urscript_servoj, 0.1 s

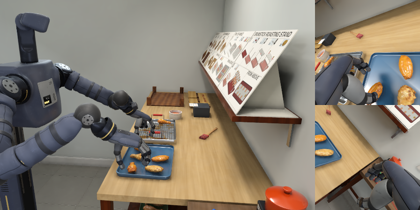R joints 36 51 -13 101 65 -76 -5, 583 -336 1068, 13 6 -99, 90 42 14, 54, tips 15 12 125, 21 81 126, 5 81 126, -13 81 121, -27 84 109. L joints 59 16 -64 101 22 -114 98, 557 60 996, 7 -8 -99, -78 -63 0, 54, tips 15 -12 125, 24 -81 125, 7 -82 125, -10 -40 66, -21 -39 59. Torso joints 752. Base. Camera 742 -1050 1471, -11 96 -28, 99 11 1
servoj([0.6333, 0.8907, -0.2318, 1.7585, 1.1302, -1.3305, -0.0847]) # right
rq_move(112) # right
set_thumb([0.015, 0.012, 0.125]) # right
set_index([0.021, 0.081, 0.126]) # right
set_middle([0.005, 0.081, 0.126]) # right
set_ring([-0.013, 0.081, 0.121]) # right
set_little([-0.027, 0.084, 0.109]) # right
servoj([1.0244, 0.2803, -1.1140, 1.7634, 0.3779, -1.9886, 1.7127]) # left
rq_move(112) # left
set_thumb([0.015, -0.012, 0.125]) # left
set_index([0.024, -0.081, 0.125]) # left
set_middle([0.007, -0.082, 0.125]) # left
set_ring([-0.010, -0.040, 0.066]) # left
set_little([-0.021, -0.039, 0.059]) # left
set_torso([0.752])
set_base([0.000, 0.000, 0.0000])

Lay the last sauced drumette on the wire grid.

servoj([0.6323, 0.8907, -0.2312, 1.7580, 1.1310, -1.3295, -0.0853]) # right
rq_move(114) # right
set_index([0.021, 0.082, 0.126]) # right
servoj([1.1115, 0.1667, -1.2442, 1.6838, 0.4536, -1.9191, 1.6968]) # left
rq_move(111) # left
set_thumb([0.015, -0.012, 0.124]) # left
set_ring([-0.010, -0.040, 0.065]) # left
set_little([-0.022, -0.040, 0.059]) # left
set_base([0.000, 0.000, -0.0002])
